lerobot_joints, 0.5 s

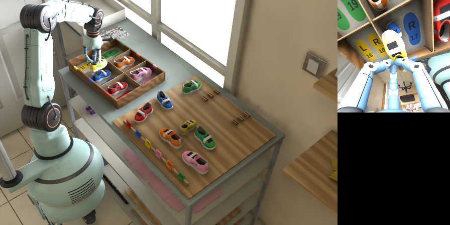R joints 63 17 100 16 65 159, 224 -386 936, 2 13 -99, -65 75 8, 1, tips 0 -8 146, 9 5 147, -6 2 146. Torso joints 165. Base. Camera -1196 310 2144, 54 -45 -71, -63 -77 1
{"j1.pos": 62.6, "j2.pos": 17.3, "j3.pos": 100.1, "j4.pos": 15.9, "j5.pos": 64.5, "j6.pos": 158.7, "grip.pos": 0, "thumb_x.pos": 0.0, "thumb_y.pos": -7.9, "thumb_z.pos": 146.0, "index_x.pos": 8.9, "index_y.pos": 5.5, "index_z.pos": 146.8, "middle_x.pos": -6.0, "middle_y.pos": 2.4, "middle_z.pos": 146.4, "t1.pos": 164.8, "forward.pos": 0.0, "left.pos": 0.0, "turn_left.pos": 0.0}

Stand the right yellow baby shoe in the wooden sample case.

{"j1.pos": 62.8, "j2.pos": 17.2, "j3.pos": 100.2, "j4.pos": 16.0, "j5.pos": 64.5, "j6.pos": 158.5, "grip.pos": 0, "thumb_x.pos": 0.0, "thumb_y.pos": 1.3, "thumb_z.pos": 140.9, "index_x.pos": -4.7, "index_y.pos": -2.7, "index_z.pos": 138.1, "middle_x.pos": 6.5, "middle_y.pos": -3.5, "middle_z.pos": 137.9, "t1.pos": 164.8, "forward.pos": 70.3, "left.pos": -1.0, "turn_left.pos": -0.1}
